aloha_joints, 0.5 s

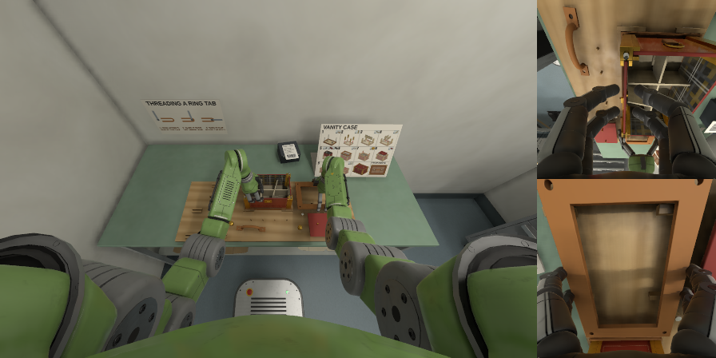R joints 8 25 3 58 147 104 -42, 564 -268 37, 0 0 -100, -100 -1 0, 126, tips 19 -85 139, 18 85 139, -18 85 140, -18 -86 140. L joints -11 -6 50 58 153 123 -29, 503 49 148, -1 -26 -96, 100 0 -1, 19, tips 19 17 147, 18 -17 146, -18 -17 146, -18 17 146. Torso joints 841. Base. Head 0 56. Camera 106 -1 875, 56 0 -83, 0 -100 0
[-0.193, -0.111, 0.878, 1.015, 2.663, 2.145, -0.502, 0.15, 0.019, 0.017, 0.147, 0.018, -0.017, 0.146, -0.018, -0.017, 0.146, -0.018, 0.017, 0.146, 0.146, 0.442, 0.053, 1.015, 2.572, 1.821, -0.726, 1.00, 0.019, -0.085, 0.139, 0.018, 0.085, 0.139, -0.018, 0.085, 0.140, -0.018, -0.086, 0.140, 0.841, 0.000, 0.000, 0.000, 0.001, 0.978]

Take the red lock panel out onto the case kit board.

[-0.204, -0.117, 0.834, 1.028, 2.692, 2.070, -0.464, 0.15, 0.019, 0.017, 0.146, 0.018, -0.017, 0.146, -0.018, -0.018, 0.146, -0.018, 0.018, 0.146, 0.145, 0.451, 0.042, 1.000, 2.584, 1.798, -0.706, 1.00, 0.019, -0.063, 0.147, 0.018, 0.046, 0.150, -0.018, 0.040, 0.151, -0.018, -0.041, 0.150, 0.841, 0.000, 0.000, 0.000, 0.003, 0.978]
